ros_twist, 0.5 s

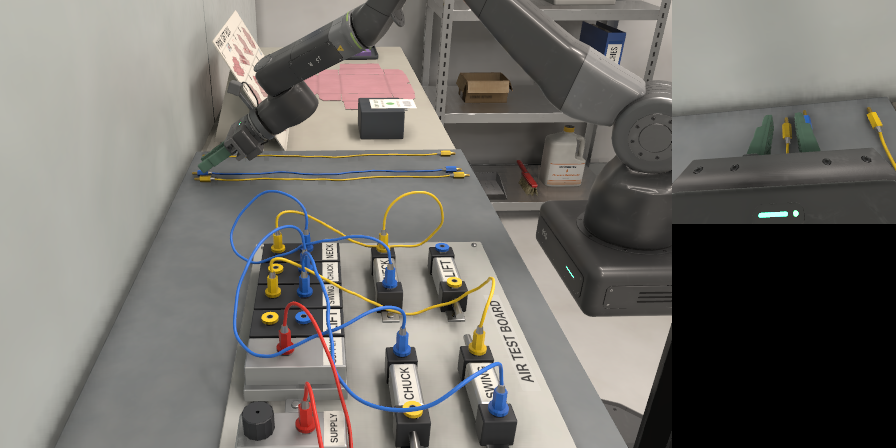R 806 -289 44, 82 -1 -57, -1 -100 0, 27. Base. Camera 571 898 524, -2 -88 -47, -100 2 0

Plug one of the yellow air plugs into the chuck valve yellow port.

twist: {linear: {x: -0.003, y: -0.002, z: -0.056}, angular: {x: 0.00, y: 0.00, z: 0.00}}
gripper: {position: 0.027}
cmd_vel: {linear: {x: 0.000, y: 0.000}, angular: {z: 0.000}}
